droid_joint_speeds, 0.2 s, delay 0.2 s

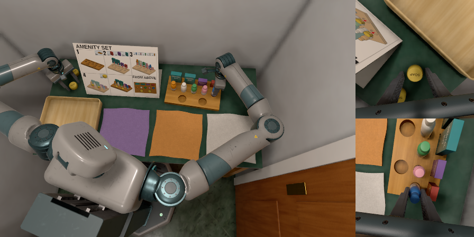R joints 86 43 -88 92 -93 89 -54, 652 -270 76, 0 0 -100, 97 24 0, 31. L joints 71 87 -84 119 -97 79 -80, 424 514 24, 0 0 -100, -92 39 0, 60. Torso joints 631. Base. Camera 57 -270 1161, 32 12 -94, 35 -94 0

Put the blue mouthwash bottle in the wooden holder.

[-0.03, 0.00, -0.01, -0.01, -0.02, -0.03, 0.00, 0.78, 0.00, 0.00, 0.00, 0.00, 0.00, 0.00, 0.00, 0.53, 0.000, 0.000, 0.000, 0.00]
